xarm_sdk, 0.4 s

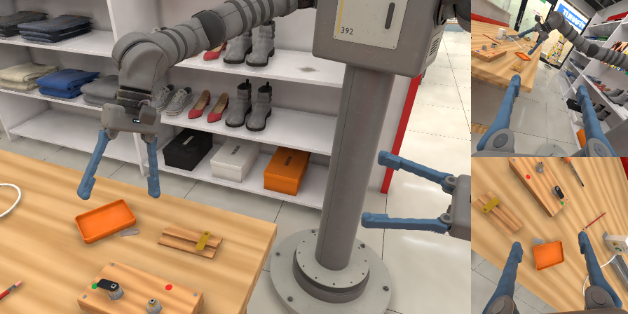R 816 -149 113, 46 14 -87, 87 -23 43, 124. L 543 234 145, 21 -98 -7, -92 -22 32, 124. Camera 1078 357 538, -64 -54 -55, -64 77 -1
right.set_servo_cartesian([816.4, -149.3, 113.5, 154.1, -13.6, 81.5])
right.set_gripper_position(850)
left.set_servo_cartesian([543.3, 233.9, 144.8, 102.1, -70.7, 0.6])
left.set_gripper_position(850)

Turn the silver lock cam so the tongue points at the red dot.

right.set_servo_cartesian([820.2, -146.2, 95.2, 154.1, -13.6, 81.4])
right.set_gripper_position(338)
left.set_servo_cartesian([543.4, 233.9, 145.0, 102.0, -70.7, 0.6])
